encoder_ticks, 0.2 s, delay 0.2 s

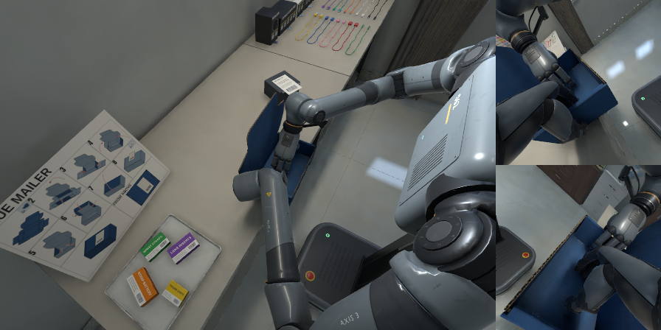R joints 22 42 -47 116 62 -72 -37, 425 -68 824, 0 -14 -99, -5 99 -14, 53, tips 17 13 124, 27 83 125, 6 82 125, -16 81 121. L joints 20 49 -46 118 68 -61 -36, 424 75 825, -1 1 -100, -5 100 1, 22, tips 17 -30 123, 26 -69 125, 6 -69 125, -14 -68 122. Torso joints 695. Base. Camera 270 418 1565, 31 -45 -84, -85 -52 -4
2303,2529,1512,3363,2756,1234,1630,53,17,13,124,27,83,125,6,82,125,-16,81,121,2272,2601,1526,3387,2824,1353,1637,22,17,-30,123,26,-69,125,6,-69,125,-14,-68,122,695,0,0,2048

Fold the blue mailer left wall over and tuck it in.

2307,2518,1491,3342,2730,1233,1639,62,17,13,124,28,97,124,6,85,126,-16,81,121,2272,2605,1531,3382,2834,1352,1630,0,21,-64,109,23,-48,117,6,-55,120,-14,-58,119,694,0,0,2048
